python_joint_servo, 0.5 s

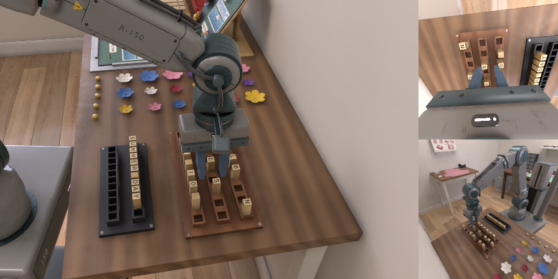R joints 10 14 11 106 -3 61 -98, 510 -4 86, 0 -1 -100, -98 -19 0, 28. Torso joints 316. Camera 495 -490 611, 1 73 -68, 100 1 3
arm.servo_j([0.177, 0.238, 0.199, 1.845, -0.059, 1.062, -1.716])
arm.gripper.move(0.028)
torso.move(0.316)

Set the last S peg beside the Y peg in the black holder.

arm.servo_j([0.165, 0.307, 0.197, 1.874, -0.078, 0.961, -1.694])
